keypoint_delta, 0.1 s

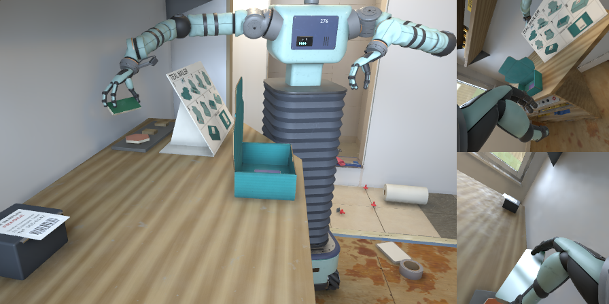R -340 249 1119, 12 98 -17, -62 -6 -78, 81, tips 12 -16 100, 18 79 105, 2 101 100. L 440 195 1157, 2 98 -17, 90 6 43, 36, tips 13 -15 105, 18 -64 105, 4 -64 105. Base. Camera 416, 0 35 94, 100 0 0

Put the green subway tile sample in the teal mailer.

R509477457495502492501499500t500514504i500506501m502481506 L500500500t500501500i500500500m500500500 B500500500
